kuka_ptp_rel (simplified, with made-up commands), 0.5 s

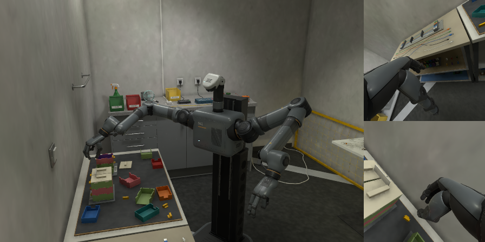R joints 30 95 -36 106 58 -49 55, 617 -481 1008, 14 -5 -99, 94 -31 14, 25, tips 16 26 124, 25 68 125, 6 68 125, -13 41 67. L joints 50 136 -73 134 101 -23 10, 421 468 975, 0 0 -100, -100 9 0, 96, tips 17 13 122, 29 -106 123, 6 -107 125, -13 -40 67. Torso joints 622. Base. Camera 1412 898 1681, -72 -63 -29, -65 76 -1

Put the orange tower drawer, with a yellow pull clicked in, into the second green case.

R: PTP_REL {A1 -5.04, A2 -8.76, A3 -3.36, A4 -7.26, A5 -14.08, A6 5.53, A7 7.02}
R: GRIP(25.9)
L: PTP_REL {A1 0.07, A2 0.08, A3 -0.13, A4 -0.01, A5 0.22, A6 0.06, A7 -0.27}
